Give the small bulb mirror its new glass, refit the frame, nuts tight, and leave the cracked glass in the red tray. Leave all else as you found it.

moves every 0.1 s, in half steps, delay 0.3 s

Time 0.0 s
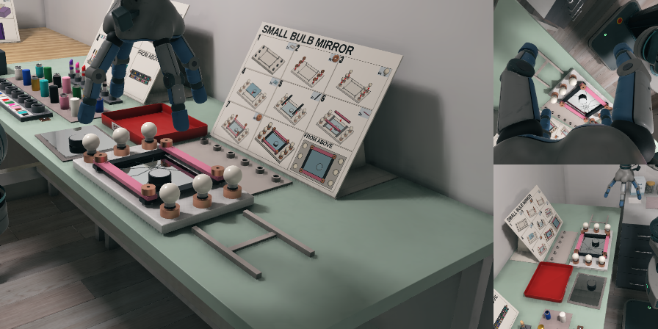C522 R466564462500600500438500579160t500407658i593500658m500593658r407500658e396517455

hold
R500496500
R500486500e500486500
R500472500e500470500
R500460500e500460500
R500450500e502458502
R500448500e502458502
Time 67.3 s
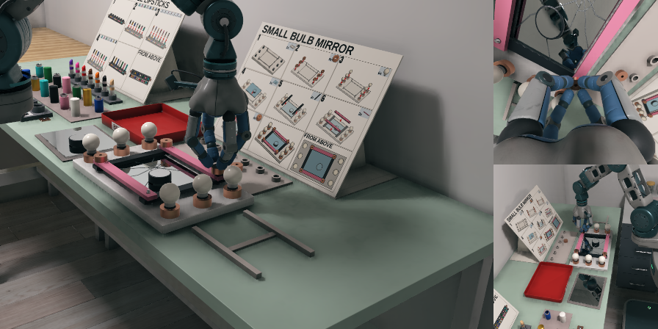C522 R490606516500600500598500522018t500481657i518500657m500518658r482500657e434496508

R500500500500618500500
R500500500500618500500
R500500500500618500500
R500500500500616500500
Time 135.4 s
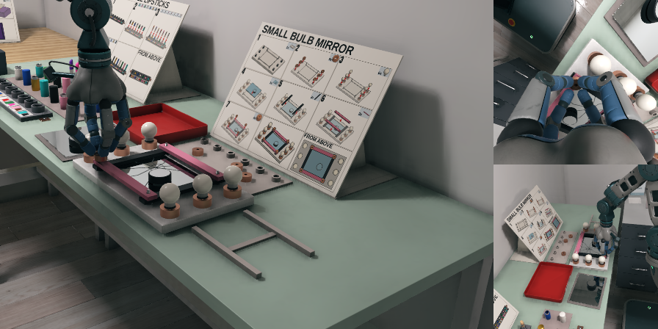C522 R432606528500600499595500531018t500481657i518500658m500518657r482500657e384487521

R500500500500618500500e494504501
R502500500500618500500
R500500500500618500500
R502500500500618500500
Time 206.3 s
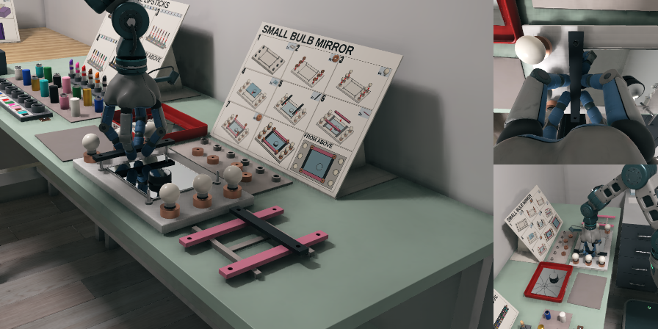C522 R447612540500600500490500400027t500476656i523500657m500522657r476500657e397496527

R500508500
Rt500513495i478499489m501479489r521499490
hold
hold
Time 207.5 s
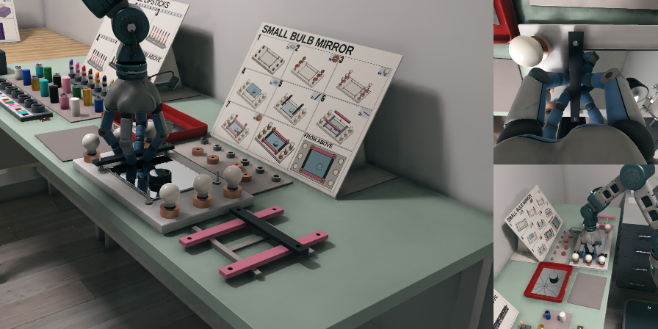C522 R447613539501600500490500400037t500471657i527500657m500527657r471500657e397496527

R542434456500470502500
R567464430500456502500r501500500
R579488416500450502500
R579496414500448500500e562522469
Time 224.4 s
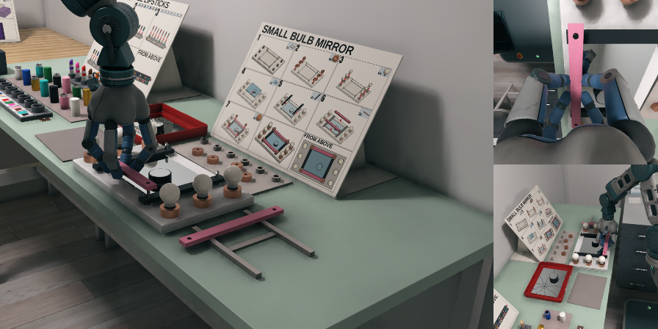C522 R445610511500600500599500489028t500477656i524500657m500524656r477500656e396493515

R500510500
R500510500
R500510500
R500510500
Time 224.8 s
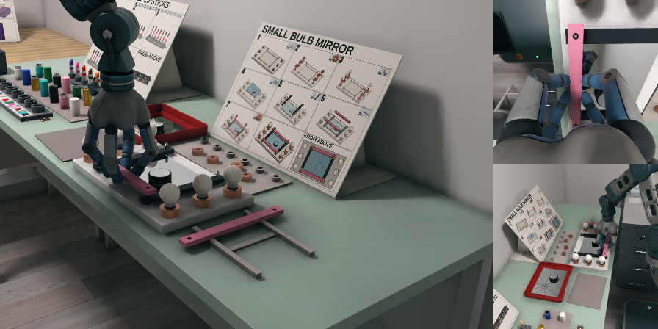C522 R445613511500600500599500489028t500477656i523500657m500524656r477500656e398493515

R500506500
hold
hold
Rt500506497i489499495m500491496r510499495
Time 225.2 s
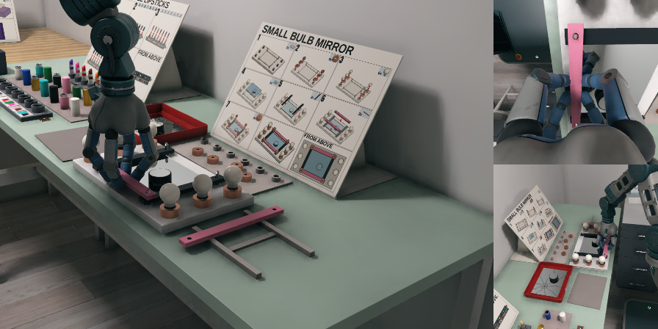C522 R445614511500600500599500489028t500477656i523500656m500524656r477500656e399494515

R500504500t500501500i500500501m500501500r501500500
R500502500t500498500i502500500m500502500r498500500
R500498500t500496500i504500500m500504500r496500500
R500478500t500493500i508500500m500507500r493500500
R502452498498498500500t500492500i508500500m500508500r491500500
R513424490500484500500t500494501m500505501r494500501
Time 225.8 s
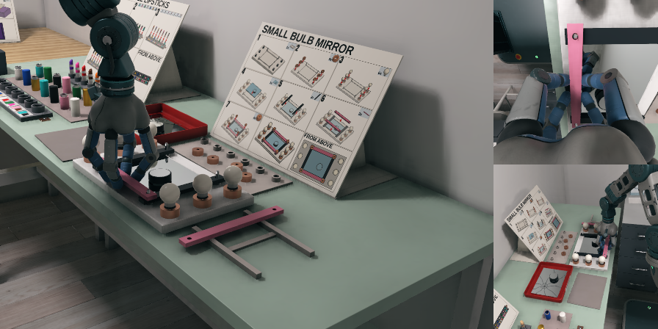C522 R445614511500600500599500489032t500475657i525500657m500526656r475500657e399494515

R531414479500466500500t500498501
R563438459500444500500i501500501
R588470441500428502500
R601492431500418502500
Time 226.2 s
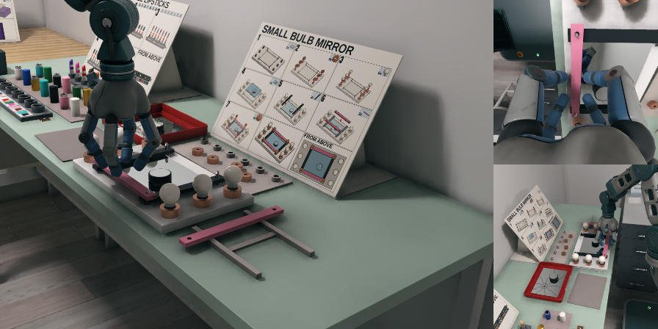C522 R447602510501600500600499497047t500467657i533500657m500533657r467500657e392490515

R603498429500416500500
R601500431500418498500
R601502431500418498500e583540460
R601504431500418500500
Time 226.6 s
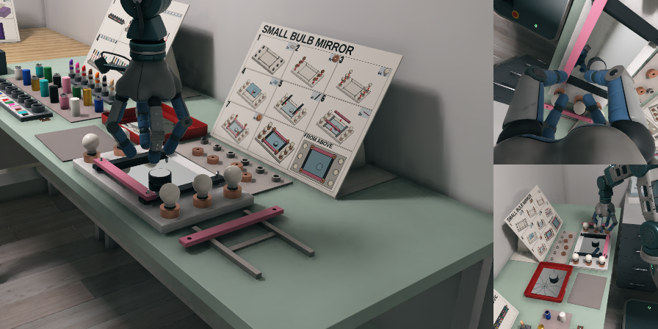C522 R466596498500600500587500549047t500467658i534500658m500533657r466500658e409494509

R596512434500420498500
R579538446500430498500
R553562464500446498500
R526566484499470496500
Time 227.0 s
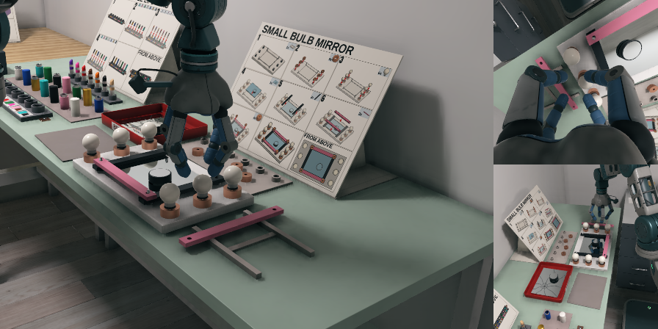C522 R488596484499600500543500590047t500467658i534500658m500533657r466500658e428503500

R507556495499490496500
R498534500
hold
hold
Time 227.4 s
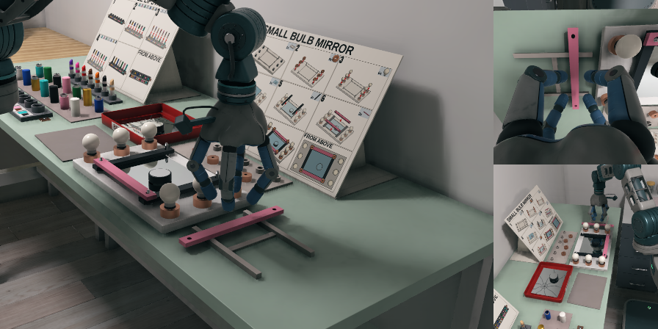C522 R498609477499600501511500599047t500467658i534500658m500533657r466500658e438510495

hold
hold
R500520500
R500538498498498500500
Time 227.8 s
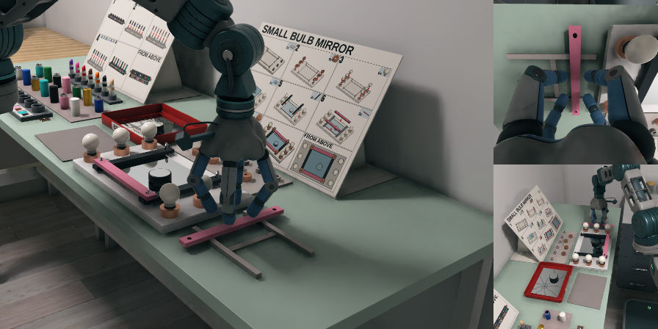C522 R498611477500600500511500599047t500467658i534500658m500533657r466500658e438511495

R502542498
R500534500500500500500
R500520500
hold
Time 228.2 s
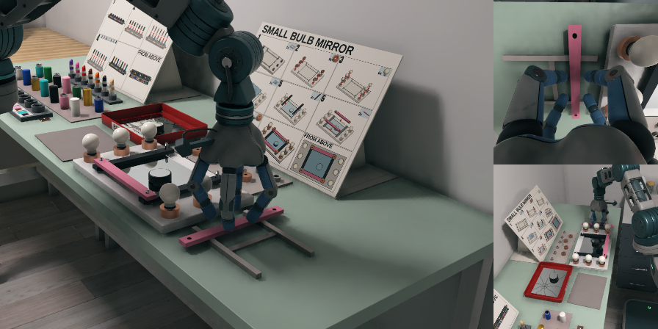C522 R498617477500600500511500599047t500467658i534500658m500533657r466500658e440513495

hold
Rt500505500i494500500m500496500r506500500
hold
Rt500505500i494500500m500496500r506500500
Rt500505500i494500500m500496500r506500500
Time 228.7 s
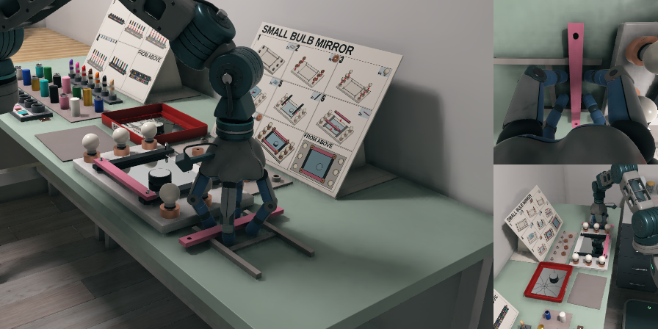C522 R498620477500600500511500599047t500467658i534500658m500533657r467500658e441515494

Rt500505500i494500500m500496500r506500500
Rt500505500i494500500m500496501r506500500
Rt500500499i499500499m500499500r501500499
Rt500506497i490500495m500492496r509500495
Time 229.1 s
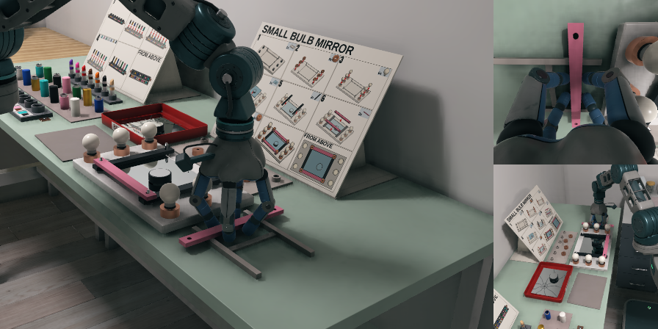C522 R498620477500600500511500599035t500474658i527500658m500528657r474500658e441515494

Rt500512494i481500491m500483492r517500491
Rt500516493i475500488m500478489r523500488
R500496500
R500478500
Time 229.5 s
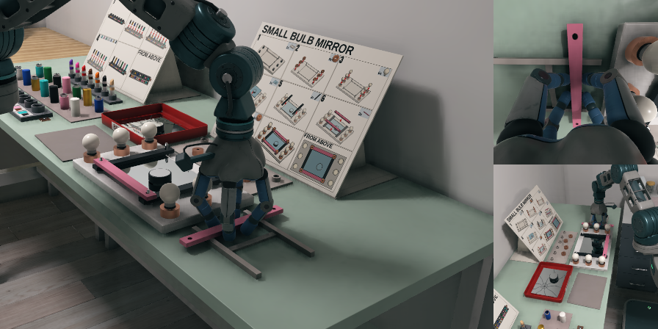C522 R498620477500600500511500599032t500476657i525500658m500526657r477500657e441515494

R500454500
R498424500e475472510
R497406507500504500500
R487412536500528500500
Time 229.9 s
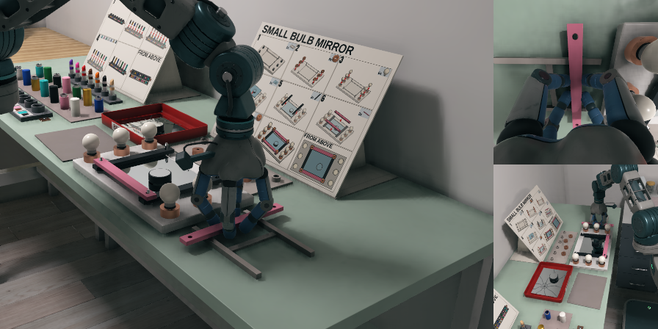C522 R498617477500600500511500599029t500477657i524500657m500525656r478500657e439512495

R475434568500556502500
R467464592500570502500
R463488604500574502500
R461498607500576500500
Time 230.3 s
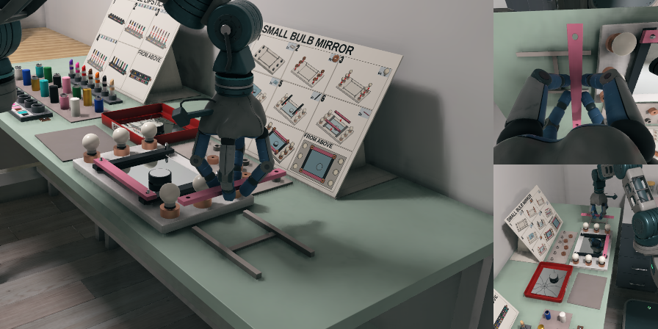C522 R496599482501600500525500597029t500477657i524500657m500525656r478500657e431504501

R459500607500578500500
R459500607502576500500
R461500609502576502500
R463506606502576502500e466502545
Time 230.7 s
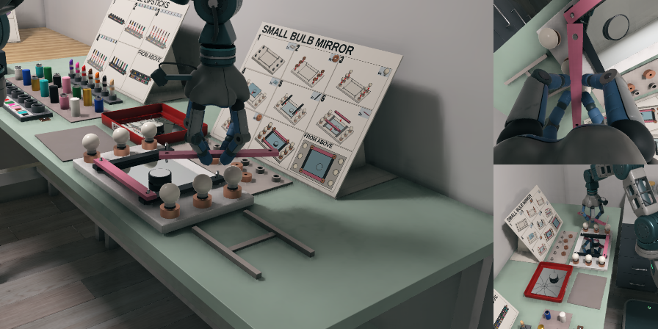C522 R488596503500600499572500569029t500477657i524500657m500525656r478500657e421500512

R462516600500574500500e470510547
R471536577500562500500
R483554547502548500500
R493558519502528500500
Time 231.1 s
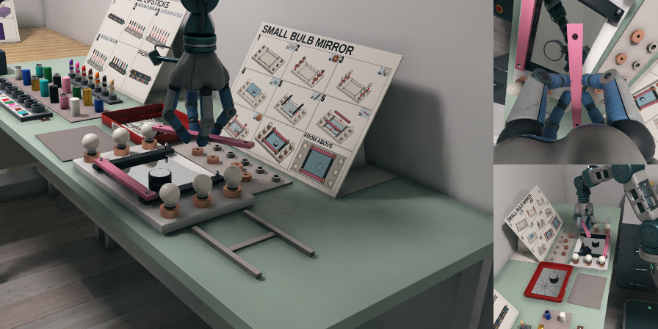C522 R479597526500600500598500519029t500477657i524500657m500525656r478500657e413500522

R497544505t500513494i477500488m501480490r520500490
R500522500
hold
R502500500
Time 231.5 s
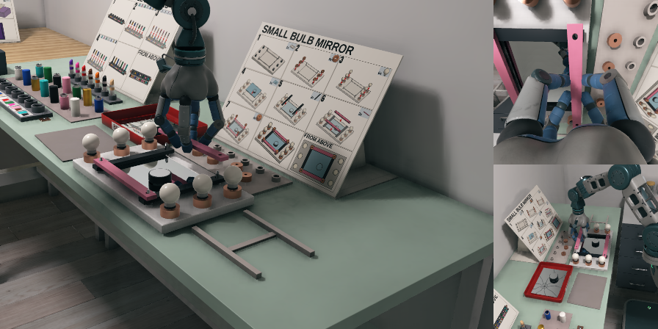C522 R475608535500600500599500489029t500477657i524500657m500525656r478500657e415504526

hold
hold
R500502498
R498502498500502500500
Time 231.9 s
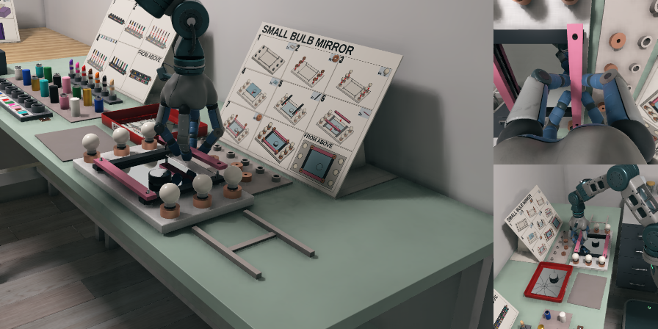C522 R475610535500600500599500490029t500477657i524500657m500525656r478500657e416505526

R498506500
R500508500
R500510500
R500512500
R500512500
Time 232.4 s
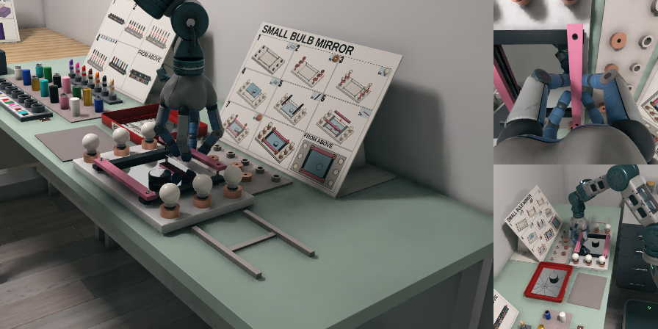C522 R475611535500600500599500489029t500477657i524500657m500525656r478500657e416505526

R500510500
R500510500
R500510500
hold
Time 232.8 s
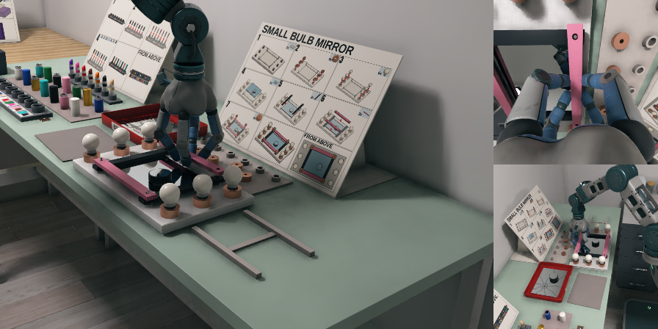C522 R475613535500600500599500489029t500477657i524500657m500525656r478500657e417506526

R500502500
R500500500
hold
Rm501480490
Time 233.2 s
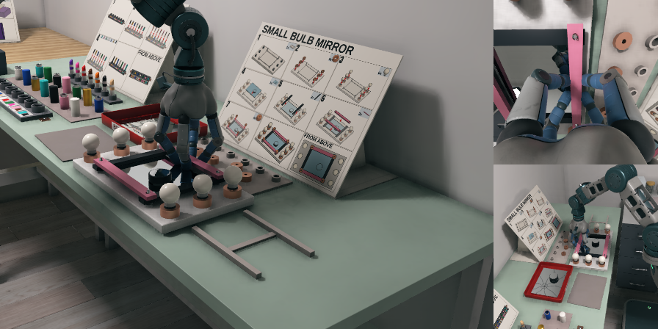C522 R475614535500600500599500489028t500477657i524500657m500525656r478500657e417506526

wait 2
Ri477499488m501480490
Rt500507498i488500495m501490496r510500496
R500502500t500500499i501500500m500501500r501500500
Rt500498500i502500500m500502500r498500500
R500502500t500496500i504500500m500504500r496500500
R500488500t500492500i507500499m500507500r491500500
R500468500t500491500i508500499m500509500r489500500
R505440503500494500500t500494501i506500500m500506501
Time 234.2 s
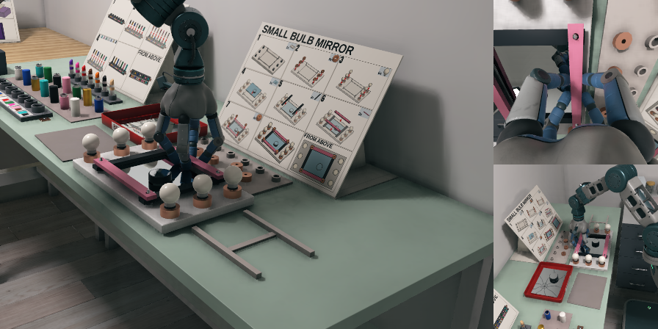C522 R475614535500600500599500489034t500475657i527500658m500528657r476500657e417506526

R510416511500482502500i502500501m500501501r497500501
R525424535500462502500
R548456564500440500500i499500500m500498500
R555502573500432500500
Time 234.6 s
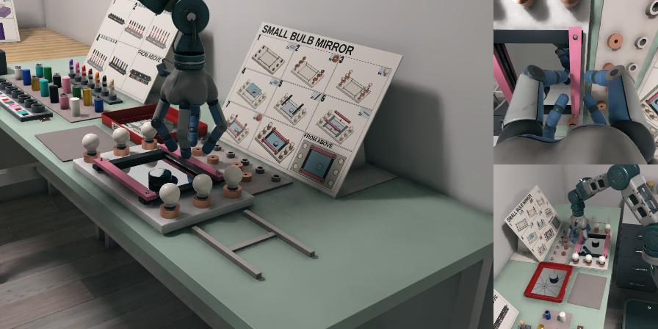C522 R476603536500600500600500495050t500466657i534500657m500535657r466500657e414502526

R545544558500438500500
R525564535500456500500
R510562515
R503544504
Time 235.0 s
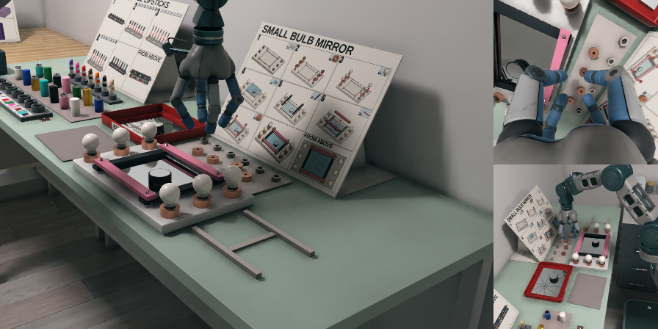C522 R485601549499600500592501538048t500466658i533500657m500533657r467500658e422507531

hold
hold
R500500500
R500500500500498500500
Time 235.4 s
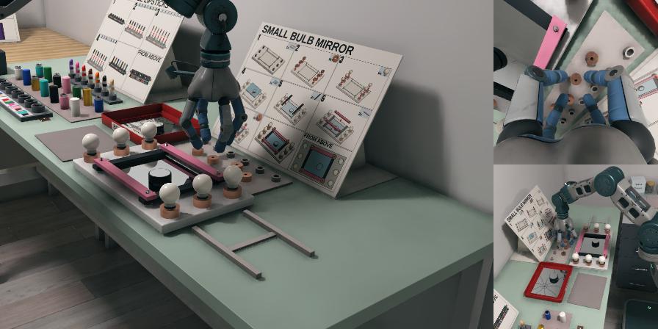C522 R486610551499600500589501546048t500466658i533500657m500533657r467500658e426511533

hold
hold
R502520498t500506500i495500500m500495500r506500500e502514502
R502536498
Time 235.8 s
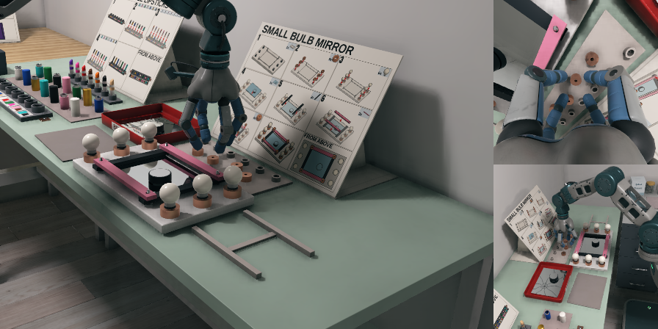C522 R486610551499600500588501547048t500466658i533500657m500533657r467500658e426511533

R502528500i495500500m500495500
Rt500504499i495500499m500495499r506500498
Rt500501500i499500500m500498500r501500500
hold
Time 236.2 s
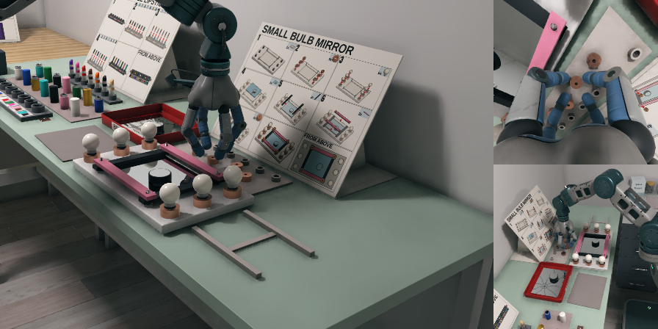C522 R487615551499600500588501547038t500472658i528500657m500529657r472500658e427514533

R500504500
R500516500r499500500
R500528500
R500522500
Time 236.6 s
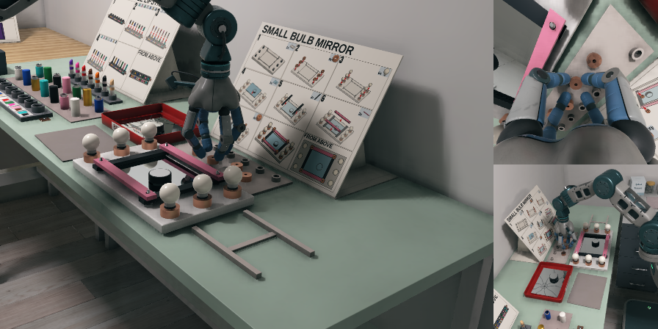C522 R487615551499600500588501547035t500473658i527500657m500527657r473500658e427514533

hold
hold
Rt500505500i496500500m500496500r505500500
hold
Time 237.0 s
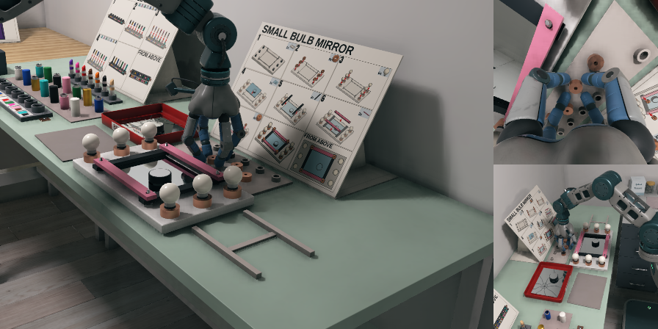C522 R487619551500600500588500547035t500473658i527500657m500527657r473500657e428516534

Rt500505500i495500500m500496500
Rt500505500i495500500m500496500r505500500
Rt500505500m500496500r505500500
Rt500505500i495500500m500496500
Rt500501499i498500499m500498499r502500499
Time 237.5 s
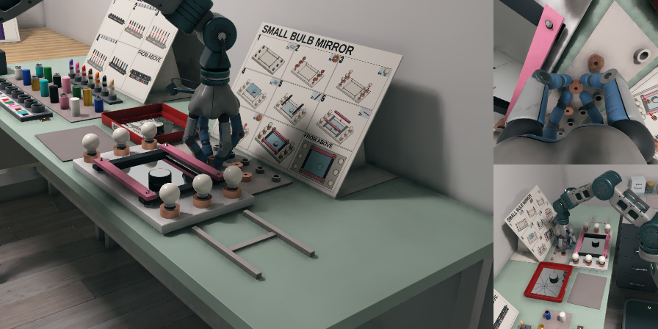C522 R487619551500600500588501547026t500478657i523500657m500523657r478500657e428516534

Rt500504498i493500497m500493497r506500497
Rt500507496i489500494m500489494r511500494
Rt500508496i488500494m500488494r512500494
R500494500m500489495
R500472500
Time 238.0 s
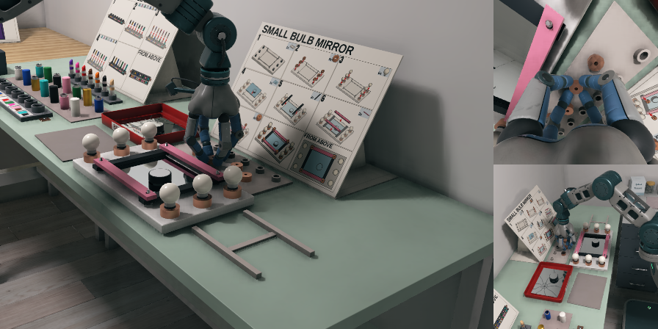C522 R487619551500600500588500547021t500481657i520500657m500521657r480500657e428516534

R500438500
R498408498
R478406491502494500500
R444428476500482500500
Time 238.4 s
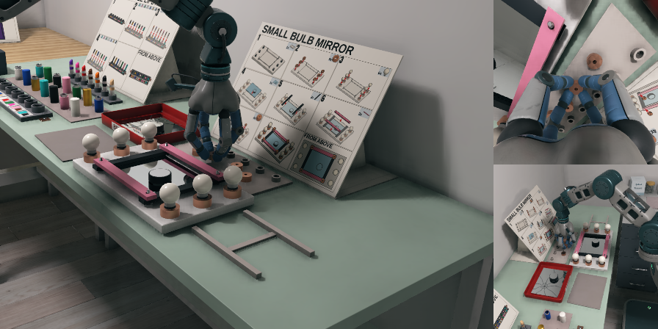C522 R487612551500600500588500547020t500481657i520500657m500521657r481500657e426512533

R412454464500472500500
R397478458500468500500e408450481
R392494455498468502500e409460483
R390500455498470502500
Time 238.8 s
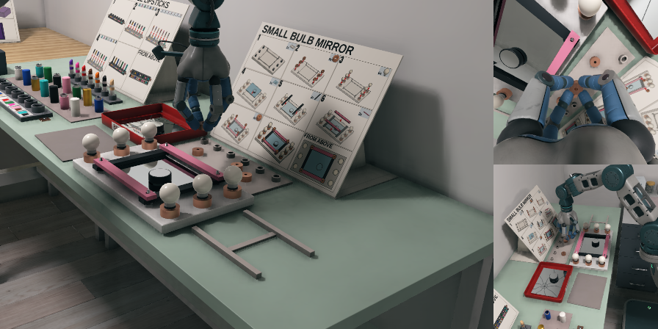C522 R476597547501600500582499557020t500481657i520500657m500521657r481500657e413500529

R390502455498470502500
R390502455498468502500
R397508458498468502500
R406522463498470502500
